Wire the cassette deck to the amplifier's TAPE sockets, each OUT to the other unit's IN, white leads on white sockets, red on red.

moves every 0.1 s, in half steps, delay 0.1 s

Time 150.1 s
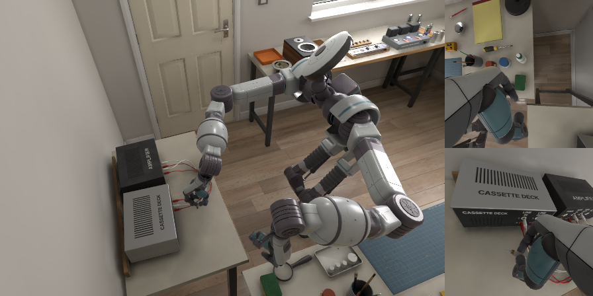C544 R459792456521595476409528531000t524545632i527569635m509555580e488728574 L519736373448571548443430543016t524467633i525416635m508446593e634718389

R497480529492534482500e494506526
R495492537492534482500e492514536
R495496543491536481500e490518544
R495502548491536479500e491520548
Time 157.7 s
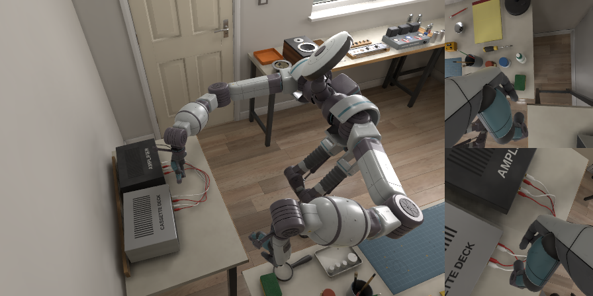C544 R437780482512572432488569571015t524533633i526583635m509554592e484735599 L519735373448571548443430543016t524467633i525416635m508446593e634718389

R545470521518476525500
R542476520517476527500
R540476519517474527500
R540474519518474525500
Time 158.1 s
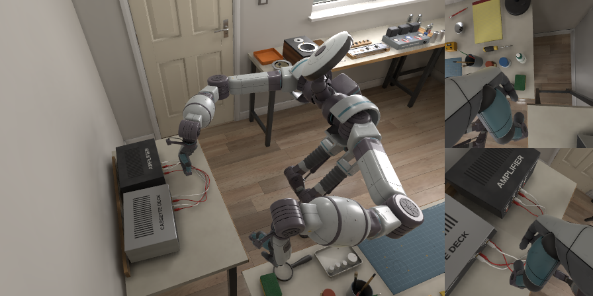C544 R446773486509581442467557575015t524533633i526583635m509554592e483728604 L519735373448571548443430543016t524467633i525416635m508446593e634718389

R540470519518476525500
R540470519517476527500
R538468518517476527500e500456511
R535468519517476527500e501450507
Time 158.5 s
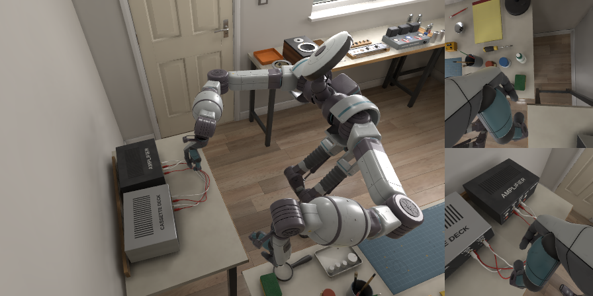C544 R454767491502589454445540573015t524533633i526583635m509554592e483721607 L519735373448571548443430543016t524467633i525416635m508446593e634718389

R535464519517476527500
R536464517517476527500
R536464517518476525500
R531464513516478524500
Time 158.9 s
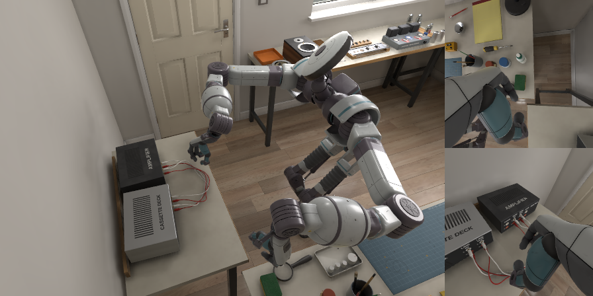C544 R461760495491593464427519566015t524533633i526583635m509554592e483712609 L519735373448571548443430543016t524467633i525416635m508446593e634718389

R526472511514482519500e505454504
R518480508510488513500e506454500
R511490505506494507500e504470500
hold
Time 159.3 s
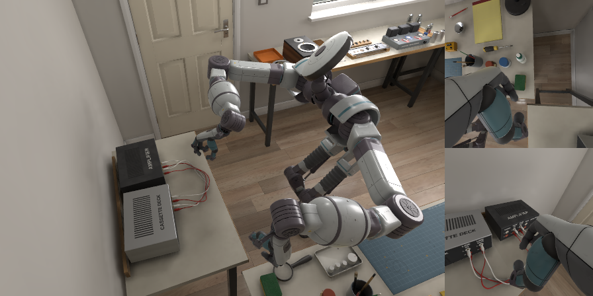C544 R466755498482594471418502557015t524533633i526583635m509554592e484703610 L519736373448571548443430543016t524467633i525416635m508446593e634718389

hold
hold
hold
hold
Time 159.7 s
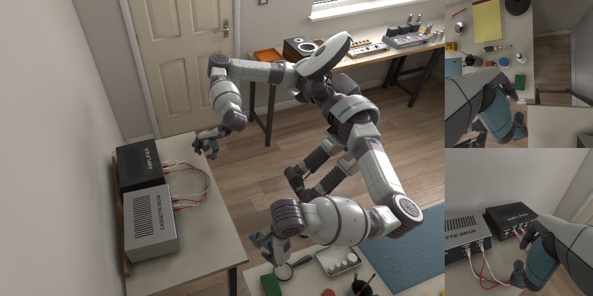C544 R466754498482594472417500556015t524533633i526583635m509554592e485702610 L519735373448571548443430543016t524467633i525416635m508446593e634718389

hold
hold
hold
hold
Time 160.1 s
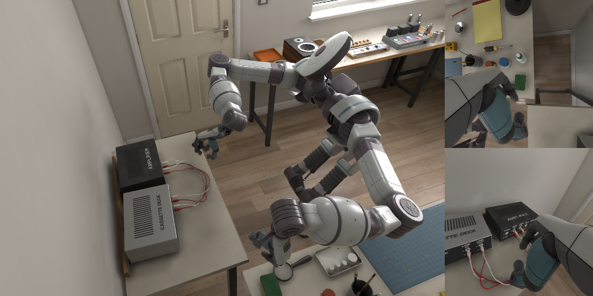C544 R466754498482594472417501556015t524533633i526583635m509554592e485702610 L519735373448571548443430543016t524467633i525416635m508446593e634718389

hold
hold
hold
hold
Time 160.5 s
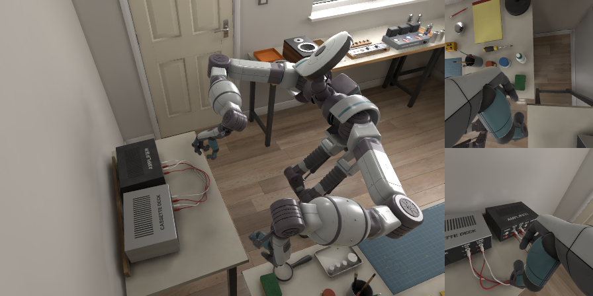C544 R466754498482594472417501556015t524533633i526583635m509554592e485702610 L519735373448571548443430543016t524467633i525416635m508446593e634718389

done
